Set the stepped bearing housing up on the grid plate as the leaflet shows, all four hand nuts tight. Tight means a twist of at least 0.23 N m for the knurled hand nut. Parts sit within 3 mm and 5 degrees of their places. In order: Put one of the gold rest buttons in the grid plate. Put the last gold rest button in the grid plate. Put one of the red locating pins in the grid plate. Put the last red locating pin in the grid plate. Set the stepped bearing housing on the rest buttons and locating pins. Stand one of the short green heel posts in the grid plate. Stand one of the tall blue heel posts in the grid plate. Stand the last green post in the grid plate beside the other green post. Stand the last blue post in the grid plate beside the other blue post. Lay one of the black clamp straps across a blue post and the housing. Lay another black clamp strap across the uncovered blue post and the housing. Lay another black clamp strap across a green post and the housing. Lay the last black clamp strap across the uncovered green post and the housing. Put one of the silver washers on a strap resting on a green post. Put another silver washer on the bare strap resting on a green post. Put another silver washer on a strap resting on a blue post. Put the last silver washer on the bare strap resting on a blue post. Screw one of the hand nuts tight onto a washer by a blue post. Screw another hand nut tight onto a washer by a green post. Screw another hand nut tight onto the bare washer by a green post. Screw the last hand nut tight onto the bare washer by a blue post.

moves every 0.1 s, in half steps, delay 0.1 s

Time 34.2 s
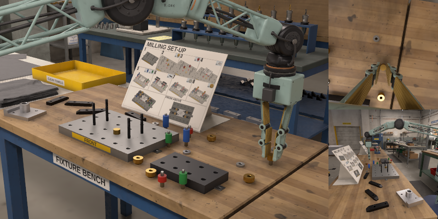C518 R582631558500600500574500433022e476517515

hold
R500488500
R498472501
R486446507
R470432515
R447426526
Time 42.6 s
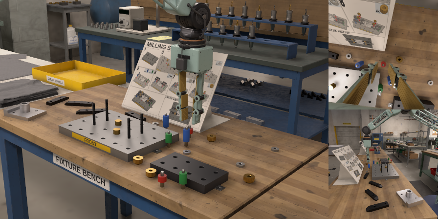C518 R523622611500600500574500433042e442481546

R502536500
R500540500
R500534500
R500522500
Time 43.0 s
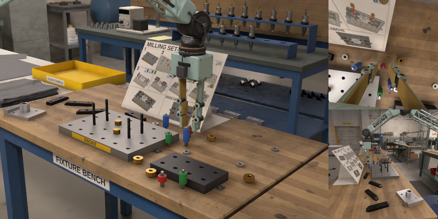C518 R523629611500600500574500433042e443485548

R500510500
hold
hold
R500498500500500500460
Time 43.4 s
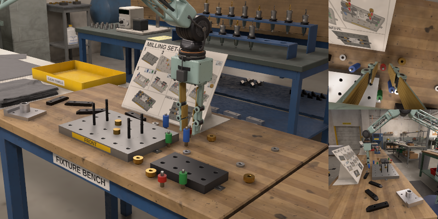C518 R523631611500600500574500433042e444486548

R500498500500500500460
R500500500500500500460
hold
hold
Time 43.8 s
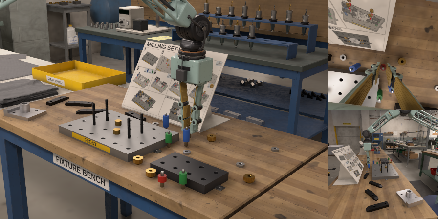C518 R523631611500600500574500433023e444486548

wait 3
R500488500
R498472500
R492442500
R484422500
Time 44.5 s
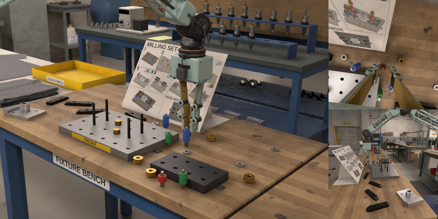C518 R523629611500600500574500433023e443484548

R461414501
R440420502
R418438501
R405458502
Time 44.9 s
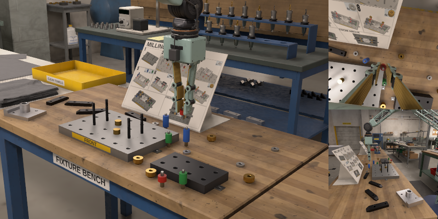C518 R515612611501600501574500433023e435470545

R394480504
R392492503
R392500503
R397510502
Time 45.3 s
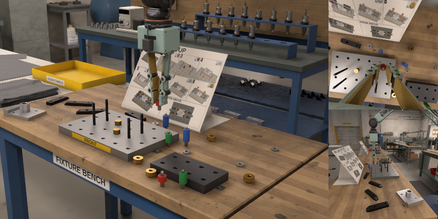C518 R494606612502600501574499433023e421456544

R407530501
R425550503
R452560501
R477558501
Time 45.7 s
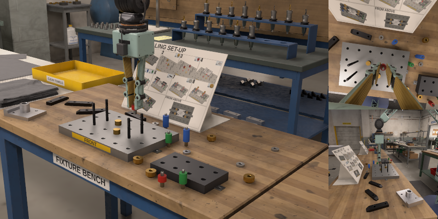C518 R474612613501600500574499433023e412451547

R492542500
R498524500
R498510500
R500502500
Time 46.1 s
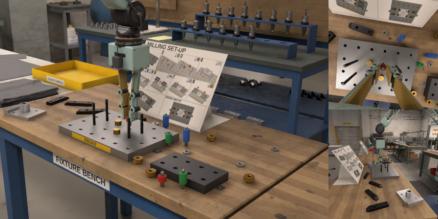C518 R471621613500600500574500433023e414455550

hold
hold
hold
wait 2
R500508500
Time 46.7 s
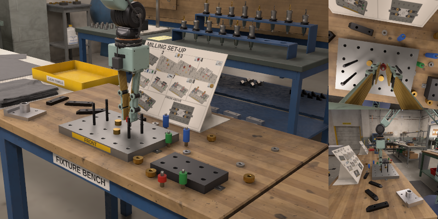C518 R471622613500600500574500433023e414455550

R500516502
R500524502
R500526500
R500524500
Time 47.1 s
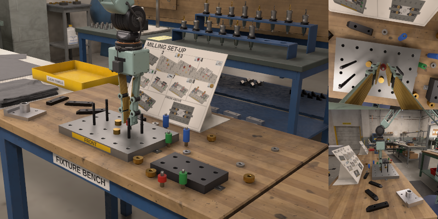C518 R471625613500600500574500433023e415457551

R500522500
hold
hold
R500502500500500500512
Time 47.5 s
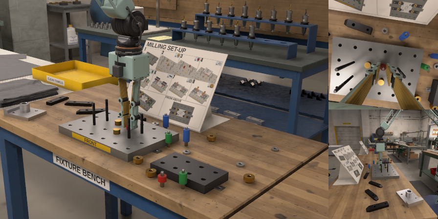C518 R471629613500600500574500433023e416459553

hold
hold
hold
R500500500
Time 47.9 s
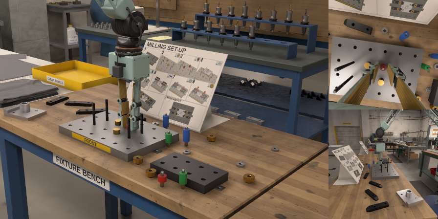C518 R471629613500600500574500433035e416459553

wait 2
R500488500
R500472500500500500507
R501446496
R503426488
R509412471500502500500
